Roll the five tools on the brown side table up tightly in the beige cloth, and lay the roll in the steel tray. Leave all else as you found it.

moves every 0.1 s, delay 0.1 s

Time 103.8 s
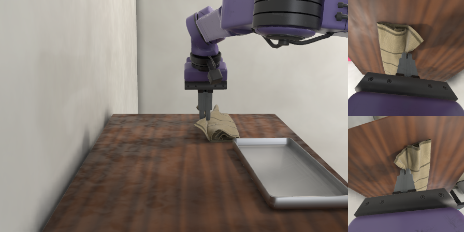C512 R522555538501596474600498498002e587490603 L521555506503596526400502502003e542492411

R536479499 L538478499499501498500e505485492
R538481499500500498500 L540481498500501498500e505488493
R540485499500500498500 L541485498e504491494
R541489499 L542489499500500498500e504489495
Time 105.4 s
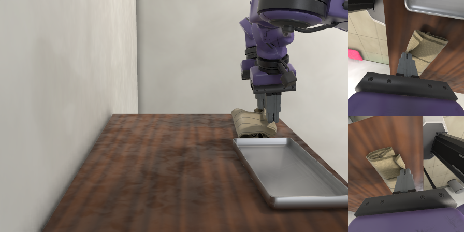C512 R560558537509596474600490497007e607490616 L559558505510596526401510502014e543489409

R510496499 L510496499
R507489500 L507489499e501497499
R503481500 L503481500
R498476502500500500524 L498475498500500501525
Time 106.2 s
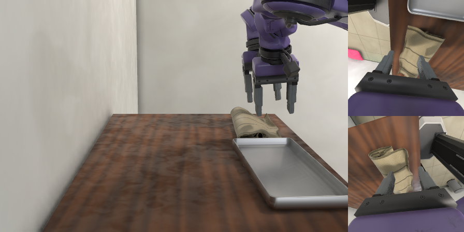C512 R560551539508596474600492498070e609488617 L559552503509596525400509502074e545485407

R467504528502500507500 L463504474499500507500
R476505520 L474505481499500505500
R488504511 L486503489
hold
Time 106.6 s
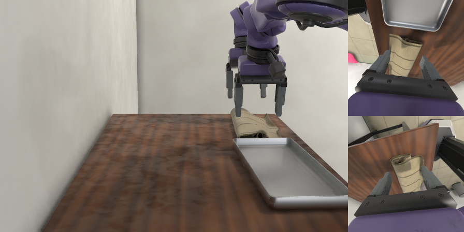C512 R549551548501597476600499498080e610490618 L548552495502597525400501502080e548486398

R498501502500500501500
hold
hold
hold
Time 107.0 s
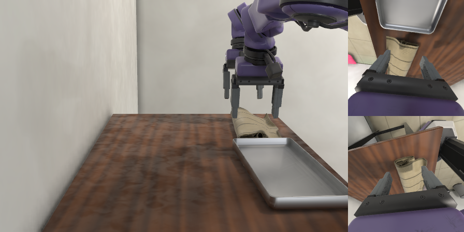C512 R548552549500597476600500498080e611490618 L547552494501597524400500502080e548486397

R500506500 L498507501
R500513500 L497514501e497510502
R499519500 L495520500
R498522500 L495522500
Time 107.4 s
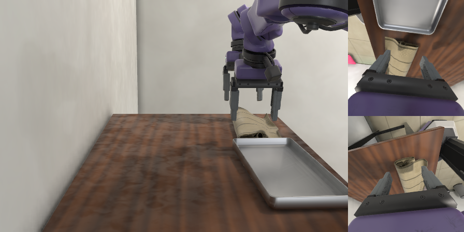C512 R548554549499597476600500498080e610491618 L546554494501597524400500502080e548487398

R499522500 L496522500
R500521500 L498521500
R500518500 L500518500
R500514500500500500460 L500514500500500501460
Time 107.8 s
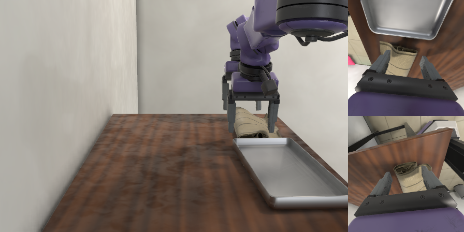C512 R548561549500597476600500498080e609493618 L545561494501597524400501502080e547491398

R500510500500500500460 L500510500500500501460
R500506500500500500460 L500506500500500500460
R500503500500500500490 L500503500500500500490
R500501500500500500490 L500501500500500500490
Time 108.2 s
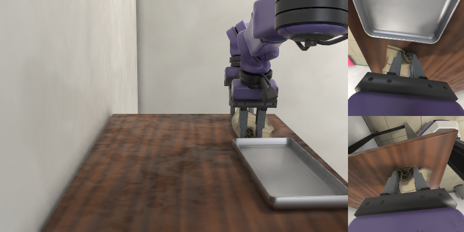C512 R548564549500597476600500498040e609494618 L545564494501597524400500502026e546492399

R500500500500500500490 L500500500500500500490
R500500500500500500490 L500500500500500500492
R500500500500500500490 L500500500500500500491
R500500500500500500490 L500500500500500500493
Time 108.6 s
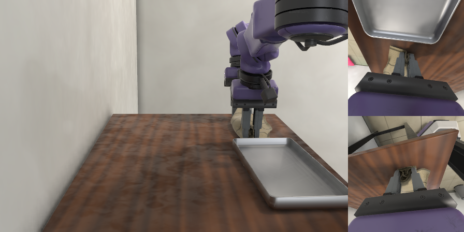C512 R548564549500597476600500498020e608494618 L545564494501597524400500502009e546492399

R500500500500500500490 L500501499500500500495
R500500500500500500490
R500500500500500500495
R500500500500500500495
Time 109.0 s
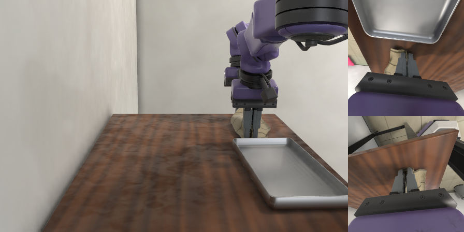C512 R548564549500597476600500498007e608494618 L545564494500597525400500502007e546492399

R500500500
hold
hold
R498490494 L499491494e503500495
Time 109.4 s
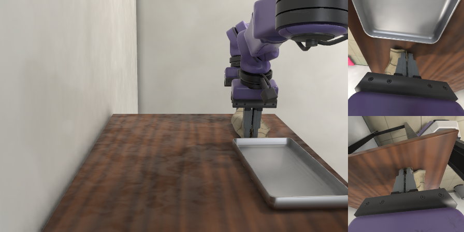C512 R548564549500597475600500498007e609494618 L545564494500597525400500502007e547492399

R496479487e491494495 L497481487
R489469472500499499500 L492470472500499499500
R483464458501499498500 L487465458500499498500
R476466444500498497500 L482466444500498497500
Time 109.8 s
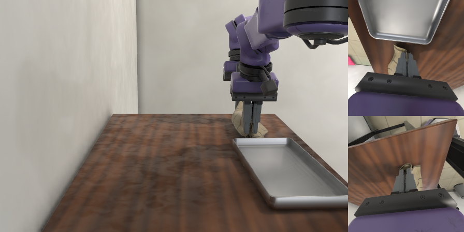C512 R546558544500597475600499498007e606492616 L544559489501597524400500502007e549492395

R471472435500498497500e443479456 L478472435500498496500
R469481429500498497500e441485448 L475481429500498496500
R467489427500498497500e443491442 L474489426500498496500
R467495426500498497500e446496436 L473495425499498496500
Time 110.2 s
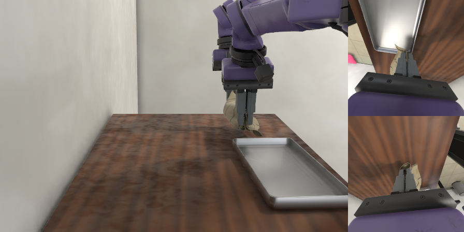C512 R537550524504597476600496500007e590485604 L537550470504597525400504500007e561491379

R466498426499497497500e452501433 L472499425499497496500
R465499425499497497500e457505428 L472500425499497496500
R466501426499497497500e463509424 L474501425499497496500
R470504425500498497500e470512421 L478504424499497496500
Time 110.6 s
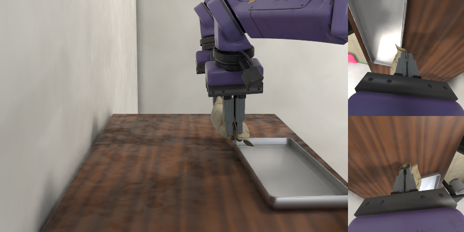C512 R526549501509597477600492504007e573484583 L528549446507597525400508497007e575496367

R476507424499498497500e477516420 L483507424499497496500
R484511428499498497500e485517424 L490512429
R491516436499498498500e491520432 L495516437500498497500
R497519450 L500519451
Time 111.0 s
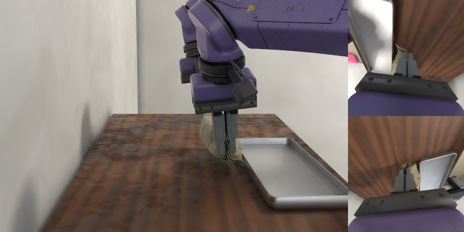C512 R519551478514596477599487506007e565489558 L523552423510596525401512494007e586500362

R500521464500499499500 L501519465500499498500
R501516479 L502514480499499499500
L501508491
hold
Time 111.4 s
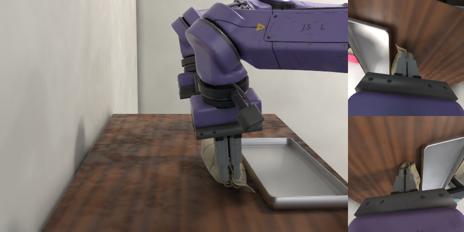C512 R519557466516596477599486507007e564494543 L523557411511596526401514493007e592502360

hold
hold
hold
hold
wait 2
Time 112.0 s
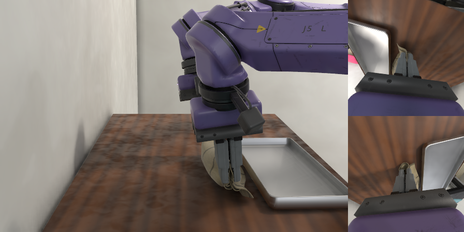C512 R519557466515596477599486507007e564494542 L523558411511596525401514493007e592503360

R510500502499500505500 L511500501500500504500
R521500504499501509500 L522499503499500509500
R533496505499501513500 L534496504499500513500
R541492505499500514500e505471537 L540492504499500514500
R543492504 L541492504
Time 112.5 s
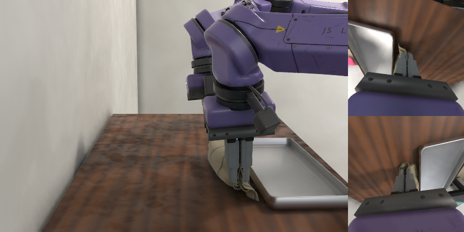C512 R524558466508597476600494507007e565490549 L528558412504597524400506493007e600505359

R542495503 L540496503
R538501502500500500500 L537502502500500500500
R534507502500500497500 L534508502500500497500
R530513502500500495500 L529513502500500495500
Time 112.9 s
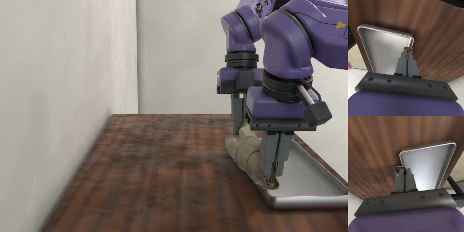C512 R537556467499597476600503507007e566483557 L540556413496597524400498493007e616510358

R525516502500500494500e498508504 L524516502500500494500e514498501
R521516502 L520516501500500495500
R518513502500500496500 L517513501500500496500
R516509501 L516509501500500497500
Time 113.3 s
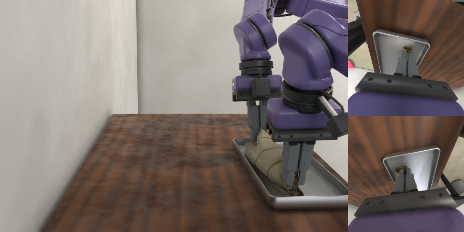C512 R545560468504597476600497507007e566483559 L549560413501597524400503493007e622510359

R514506501501500498500 L514506501
hold
hold
L502502500
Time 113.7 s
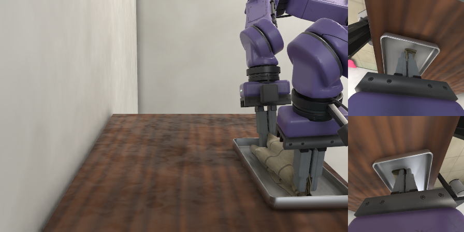C512 R550562468506597476600495507007e566484559 L553562414503597524400505493007e625511359

hold
hold
hold
hold
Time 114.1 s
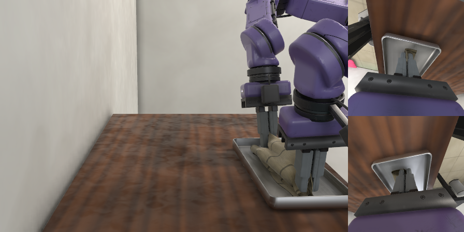C512 R550563468506597476600495507007e566483559 L554562414503597525400505493007e626511360

R500499500500500500518 L500501500500500500518
R500497500 L500498499
R500487500 L500488499
R500475501 L500475499
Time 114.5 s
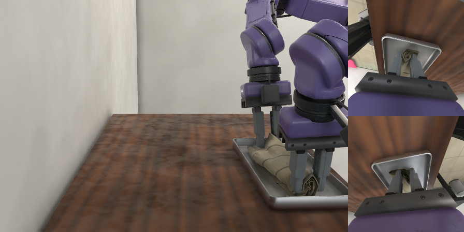C512 R550562468507597476600495507025e566483559 L554563414503597525400505493025e626511360

R500460502e506483507 L499460498
R499448504500500500529e509478510 L499449497500500500529
R499441507e510477511 L499441494
R498440508500499500506 L499440492500501500506
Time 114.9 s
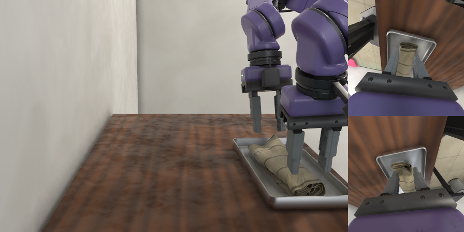C512 R550552469506597476600495506053e568479561 L554553413503597525400505493054e625509359

R498447509 L499446491
R498458508 L499457492
R499473506 L499473495
R499486503 L499486497500500499500
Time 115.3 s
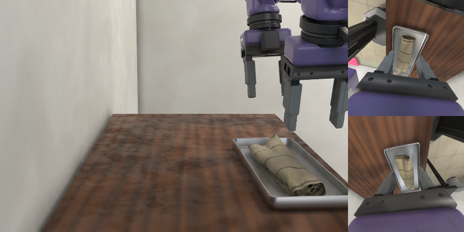C512 R549535472506597476600495507059e571471564 L553535410503597524400504493060e623506359

hold
L500498500
hold
hold
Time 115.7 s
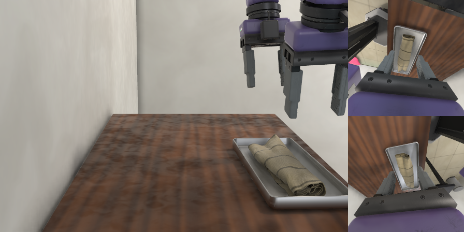C512 R549531472507597476600495507059e572470565 L553532410503597524400505493060e621505358

hold
hold
hold
hold
